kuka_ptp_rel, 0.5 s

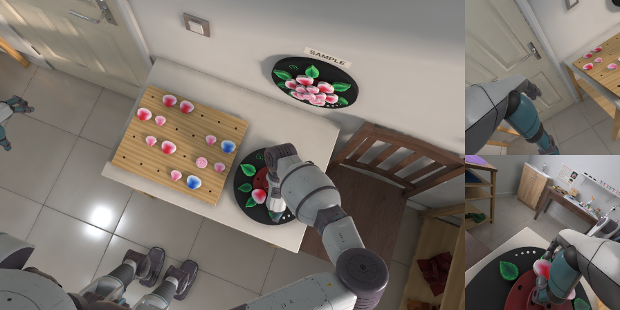R joints 88 53 -115 97 98 -90 -145, 485 -372 43, 3 -7 -100, -99 -16 -2, 26, tips 24 26 133, 25 90 135, 9 56 78. L joints 48 114 -72 133 47 -26 53, 379 521 236, 1 0 -100, -100 0 -1, 119, tips 22 14 152, 30 -130 154, 6 -130 154. Torso joints 562. Base. Camera 289 -267 1412, 21 8 -97, 36 -93 0

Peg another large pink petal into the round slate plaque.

R: PTP_REL {A1 -0.11, A2 -0.02, A3 0.00, A4 -0.10, A5 -0.06, A6 0.07, A7 -0.06}
R: GRIP(11.5)
R: SET_thumb({thumb_x 0.3, thumb_y -1.2, thumb_z 0.1})
